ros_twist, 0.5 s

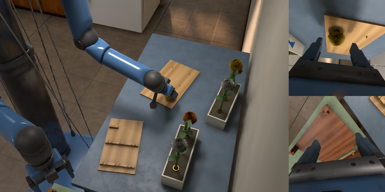R 441 -216 210, 7 0 -100, 20 98 1, 94. L 396 413 74, -6 57 -82, -99 -11 0, 74. Base. Camera 905 -324 1048, -44 50 -75, 75 66 0

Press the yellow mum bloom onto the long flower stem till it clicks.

right_twist: {linear: {x: 0.000, y: 0.000, z: 0.000}, angular: {x: 0.00, y: 0.00, z: 0.00}}
right_gripper: {position: 0.094}
left_twist: {linear: {x: -0.004, y: 0.042, z: -0.069}, angular: {x: 0.00, y: 0.00, z: 0.00}}
left_gripper: {position: 0.074}
cmd_vel: {linear: {x: 0.000, y: 0.000}, angular: {z: 0.000}}
